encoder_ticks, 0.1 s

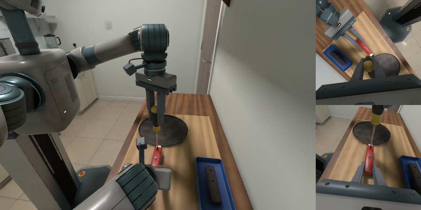R joints 70 81 -83 125 -70 45 -45, 474 -276 50, 19 68 -71, 96 -26 0, 30. L joints 107 -9 -86 82 106 -93 -45, 494 -197 210, 0 0 -100, -68 73 0, 29. Torso joints 605. Base. Camera 455 -623 505, 9 87 -49, 99 -12 -2
2846,2972,1103,3470,1256,2560,1535,30,3261,1949,1065,2983,3256,990,1537,29,605,0,0,2048

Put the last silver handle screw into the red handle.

2847,2973,1104,3470,1258,2561,1536,19,3237,1950,1091,2986,3230,963,1158,0,604,0,0,2048
